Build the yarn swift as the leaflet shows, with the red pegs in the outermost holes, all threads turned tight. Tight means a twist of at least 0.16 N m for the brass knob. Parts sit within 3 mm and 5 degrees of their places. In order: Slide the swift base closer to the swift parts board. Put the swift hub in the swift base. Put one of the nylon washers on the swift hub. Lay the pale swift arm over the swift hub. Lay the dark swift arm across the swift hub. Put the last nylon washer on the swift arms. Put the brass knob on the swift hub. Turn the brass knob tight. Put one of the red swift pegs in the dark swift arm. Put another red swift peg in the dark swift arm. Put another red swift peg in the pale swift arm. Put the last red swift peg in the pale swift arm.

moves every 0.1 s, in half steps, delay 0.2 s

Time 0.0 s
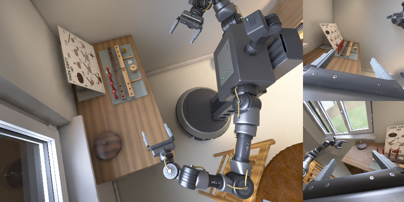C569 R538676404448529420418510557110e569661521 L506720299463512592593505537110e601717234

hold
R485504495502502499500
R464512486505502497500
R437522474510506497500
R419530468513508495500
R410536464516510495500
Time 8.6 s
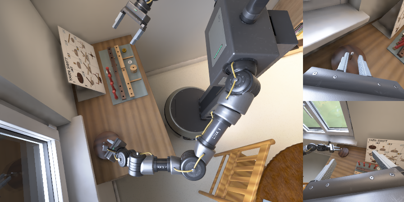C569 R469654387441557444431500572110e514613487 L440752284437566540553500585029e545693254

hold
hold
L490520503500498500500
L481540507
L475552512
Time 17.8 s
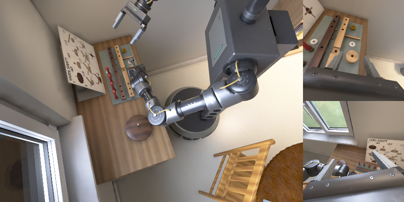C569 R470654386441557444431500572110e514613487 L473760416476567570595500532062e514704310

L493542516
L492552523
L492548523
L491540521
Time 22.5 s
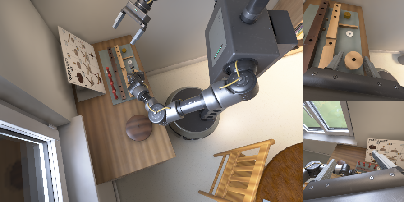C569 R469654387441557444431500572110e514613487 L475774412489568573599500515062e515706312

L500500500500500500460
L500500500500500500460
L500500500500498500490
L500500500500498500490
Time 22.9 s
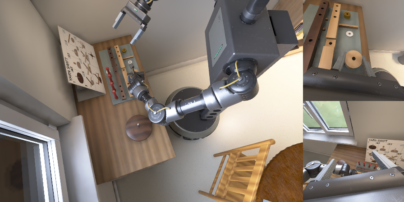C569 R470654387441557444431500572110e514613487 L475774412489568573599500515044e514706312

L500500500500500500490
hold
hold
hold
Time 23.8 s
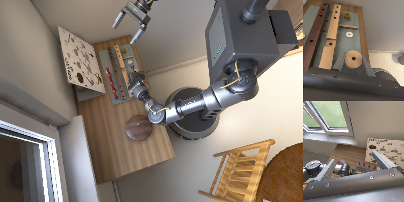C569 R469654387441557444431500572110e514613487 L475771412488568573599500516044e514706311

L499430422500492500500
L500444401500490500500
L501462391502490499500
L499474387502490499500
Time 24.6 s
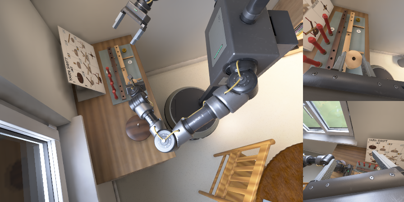C569 R469654387441557444431500572110e514613487 L474751377479568571596500529044e521694279

L499494383500488500500
L500494384500488500500
L499496383500488500500
L500494384500490500500
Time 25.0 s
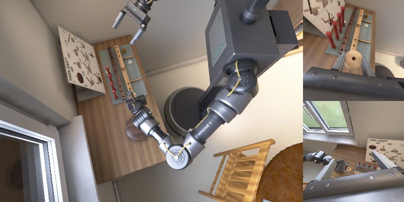C569 R469654386441557444431500572110e514613487 L474749353473568568593500537044e532689262

L500492384500490500500
L500490389500492500500
L500488408500494500500
L500488428500494500500
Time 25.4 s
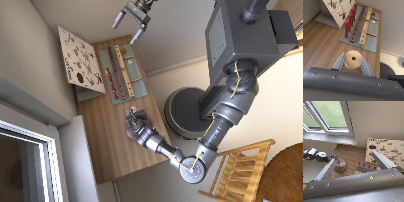C569 R470654386441557444431500572110e514613487 L474748330468568566590500544044e544683250

L499492463
L499496487
hold
L500500500
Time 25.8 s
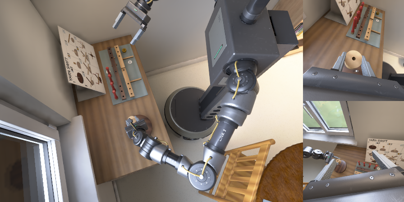C569 R470654386441557444431500572110e514613487 L474746317466568565589500546044e551678245

hold
L512496497
L531490494
L542494489
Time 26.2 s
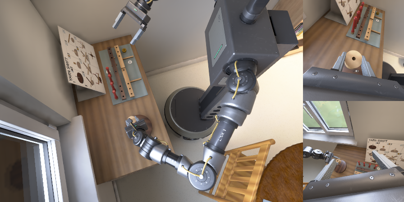C569 R469654387441557444431500572110e514613487 L474746317466568565589500546044e551678245

L542508489
L530520492
L514528496
L502530499
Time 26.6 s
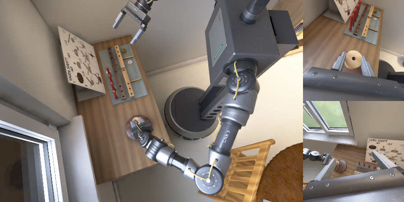C569 R470654386441557444431500572110e514613487 L482746315466568565589500546044e556676242

L500530500
L500522500
hold
hold
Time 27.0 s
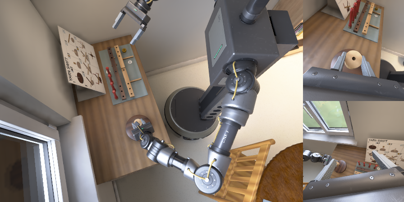C569 R469654387441557444431500572110e514613487 L483752315466568565589500546044e557679242

hold
L500520500
L500542500
L501556502
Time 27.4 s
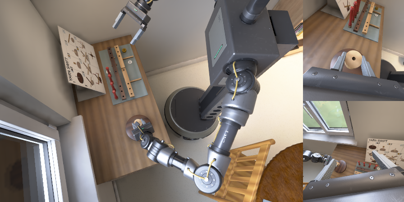C569 R470654387441557444431500572110e514613487 L483753315466568565589500546044e557679242

L500554500
L502552499
L500544500
L501526502
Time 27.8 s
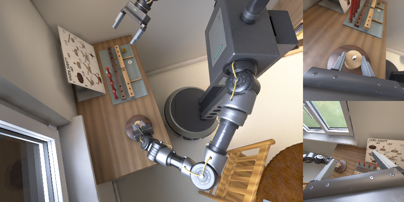C569 R469654386441557444431500572110e514613487 L483764315466568565589500546044e556684245

L500510500
hold
hold
hold
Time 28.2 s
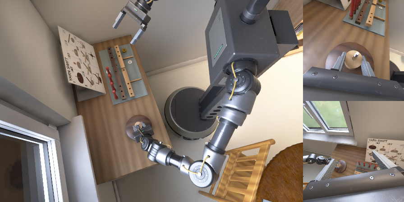C569 R470654387441557444431500572110e514613487 L483768315466567565589500546044e555687246

L503504501499500498515
hold
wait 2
L498500501
hold
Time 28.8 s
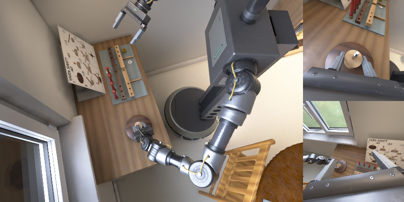C569 R470654387441557444431500572110e514613487 L483769315466568565589500546058e555688246

hold
hold
L506480490
L511460480
L515442475
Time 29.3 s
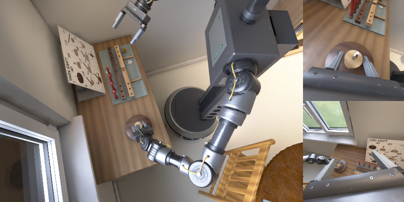C569 R470654387441557444431500572110e514613487 L483769315466568565589500546059e555688246

L517432485500500500485
L510422517
L505424553
L497438583
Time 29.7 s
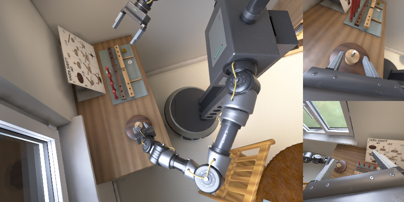C569 R470654386441557444431500572110e514613487 L486758311466568565588500547055e559681242

L494456601499500498500e453508523
L490472610
L486480612497500499500
L485488610
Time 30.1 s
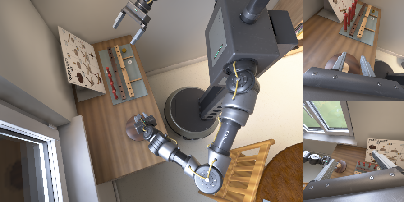C569 R470654387441557444431500573110e514613487 L486746326466568565588500547044e555679243

L485492613
L485498610499500498500
L484502611
L484504611497500499500
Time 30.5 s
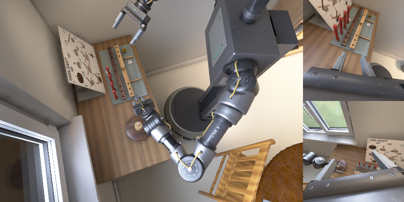C569 R470654386441557444431500572110e514613487 L483743349466569564588500547044e541685253

L485508613
L483510610e437522590
L483516610
L480518609497500499500
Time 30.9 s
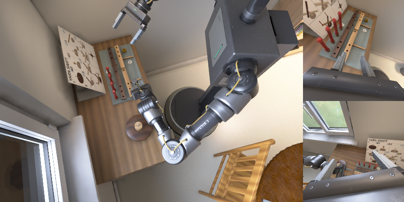C569 R469654386441557444431500572110e514613487 L479744371467570563588500547044e527692270

L481520611
L480522609
L482528608499498498500
L480532604
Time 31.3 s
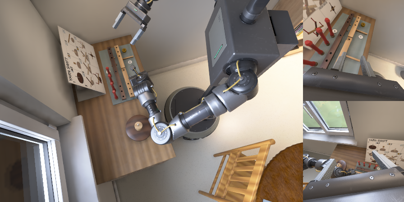C569 R470654386441557444431500572110e514613487 L475747394467571562589500547044e516696290

L480536604
L477544599498500501500
L479552591
L480550569
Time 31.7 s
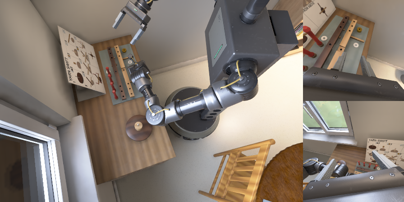C569 R469654387441557444431500573110e514613487 L471754416468572562588499547044e511701312

L485544546
L489526520
hold
hold
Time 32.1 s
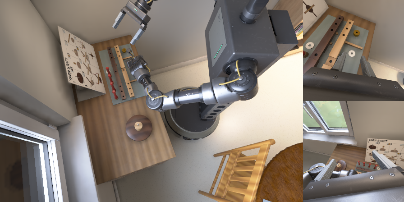C569 R469654387441557444431500573110e514613487 L467764431468573561588500547044e512703330

hold
hold
L493522508
L487542517500498500500
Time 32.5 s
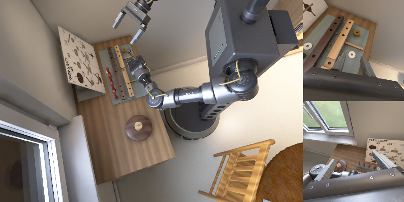C569 R470654386441557444431500572110e514613487 L467765431467572561588500547044e512704331

L485554525
L486552527
L488544523
L491532517
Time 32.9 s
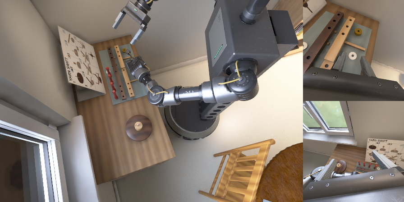C569 R470654386441557444431500572110e514613487 L465772434467572561588500548044e514705337

L495516507
L498506501
hold
hold
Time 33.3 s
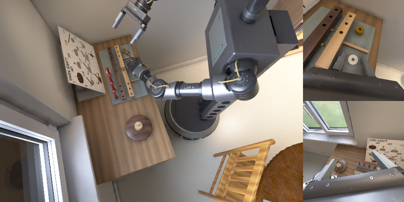C569 R470654387441557444431500572110e514613487 L463778438467572561588500548044e516706345

L502506499497500499460
L502506499497500499460
L502506499499500498460
L499506498499500498460
hold
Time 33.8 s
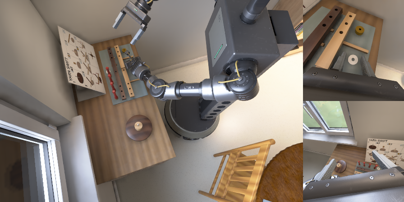C569 R470654386441557444431500572110e514613487 L463778438467572561588500548040e516706345

hold
hold
hold
L498480497500498500500
L499454491500496500500
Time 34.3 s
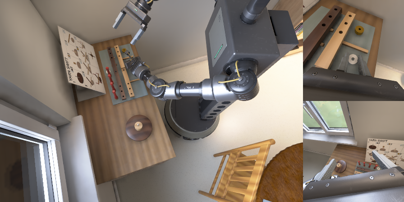C569 R470654386441557444431500572110e514613487 L463778438467572561588500548027e516706345

L504428470500494500500
L508420442500492500500
L510428413500488500500
L513446395500486500500
